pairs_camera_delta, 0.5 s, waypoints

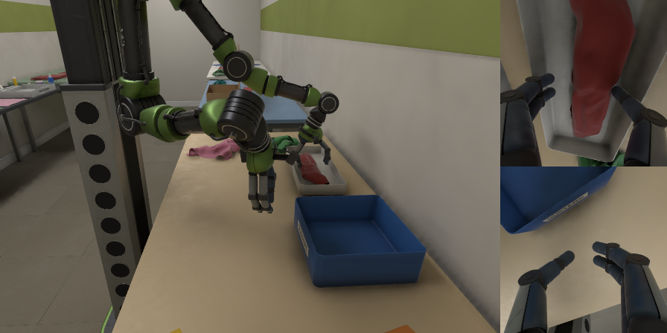R 40 82 734, 14 92 38, -35 40 -85, 26, tips 0 -22 145, 12 21 146, -12 21 147. L 244 -18 1236, 15 90 40, -99 14 6, 84, tips 0 51 145, 12 -50 147, -12 -50 147. Base. Camera 524, 0 -91 -40

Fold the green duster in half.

R: position x=+0 y=+0 z=+0 grip=-1 thumb thumb_x=+0 thumb_y=+0 thumb_z=+0 index index_x=+0 index_y=+0 index_z=+0 middle middle_x=+0 middle_y=+0 middle_z=+0 | L: position x=-11 y=-91 z=-15 rotation rx=-4.5 ry=-7.5 rz=-22.2 grip=+1 thumb thumb_x=+0 thumb_y=+0 thumb_z=+0 index index_x=+0 index_y=+0 index_z=-1 middle middle_x=+0 middle_y=-1 middle_z=+0
